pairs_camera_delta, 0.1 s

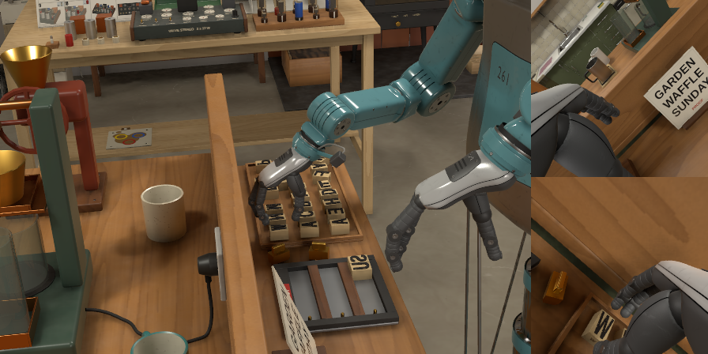R 28 75 1651, 5 90 44, -100 8 -4, 43, tips 15 18 125, 21 75 126, 4 76 125. L 214 91 1012, 5 90 44, 100 -5 0, 96, tips 15 12 123, 21 -106 124, 4 -106 125. Base. Camera 853, -5 -90 -44

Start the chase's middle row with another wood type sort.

R: position x=-4 y=+6 z=-2 grip=+1 thumb thumb_x=+0 thumb_y=-1 thumb_z=+0 index index_x=+0 index_y=+0 index_z=+0 middle middle_x=+0 middle_y=-1 middle_z=+0 | L: position x=+0 y=+0 z=+0 | base forward=+0 left=+0 turn_left=+0.0
